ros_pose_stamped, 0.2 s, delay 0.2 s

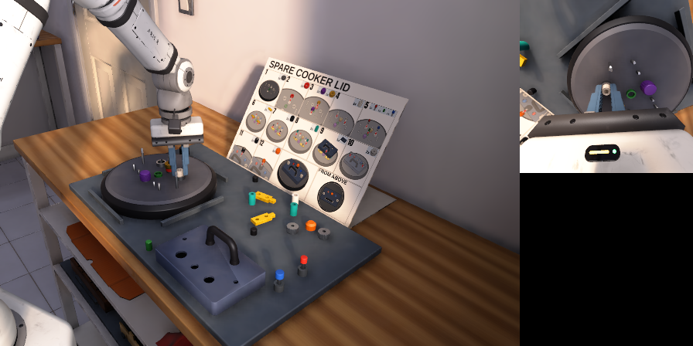R 599 32 73, 0 0 -100, -64 77 0, 14. Base. Camera -113 -517 557, 79 38 -48, 45 -89 3
pose: {position: {x: 0.5988, y: 0.0319, z: 0.0729}, orientation: {x: -0.341, y: 0.940, z: 0.002, w: 0.002}}
gripper: {position: 0.0141}
base: {forward: 0.0000, left: 0.0000, turn_left: 0.000}

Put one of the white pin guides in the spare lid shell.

pose: {position: {x: 0.5990, y: 0.0319, z: 0.0746}, orientation: {x: -0.341, y: 0.940, z: 0.002, w: 0.001}}
gripper: {position: 0.0291}
base: {forward: 0.0001, left: 0.0000, turn_left: 0.000}
